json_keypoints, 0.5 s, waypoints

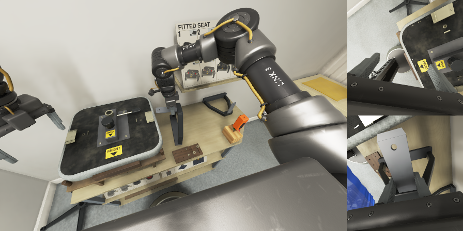R 557 -127 273, 0 -13 -99, 100 -9 2, 40. L 379 313 452, -11 13 -99, 81 -56 -17, 110. Base. Head -15 50. Camera 125 -20 752, 62 -17 -77, -26 -97 0
{"right": {"points": [557.0, -111.7, 392.1, 527.8, -124.4, 272.7, 587.2, -130.1, 273.6]}, "left": {"points": [392.6, 298.4, 570.2, 431.6, 277.0, 441.2, 326.2, 350.0, 462.7]}, "base": [0.0, 0.0, 0.000], "head": [-0.262, 0.872]}

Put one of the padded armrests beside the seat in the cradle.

{"right": {"points": [565.9, -94.0, 371.4, 544.5, -115.2, 252.6, 594.2, -112.5, 253.6]}, "left": {"points": [391.7, 298.4, 570.4, 430.8, 277.0, 441.5, 325.4, 349.9, 462.9]}, "base": [0.0, 0.0, -0.001]}
